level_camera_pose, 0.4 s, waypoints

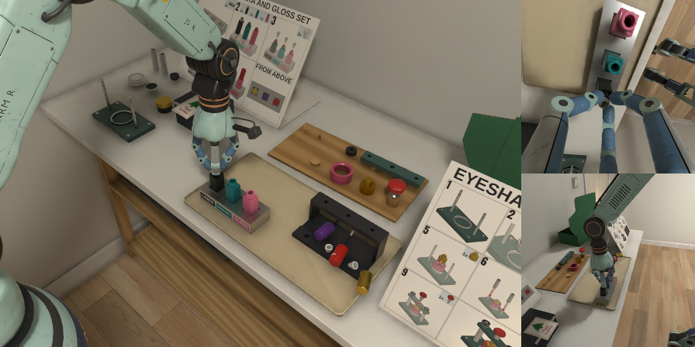R -94 661 736, -3 100 -8, -83 -7 -55, 12, tips 0 -15 147, 10 5 145, -13 8 147. Base. Camera 766, 0 68 73, 100 0 0
R477665434497600492417493445012t500500500i500500500m500500500 B500500500

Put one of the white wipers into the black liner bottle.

R477667434497600493417493445000t500503499m502496498
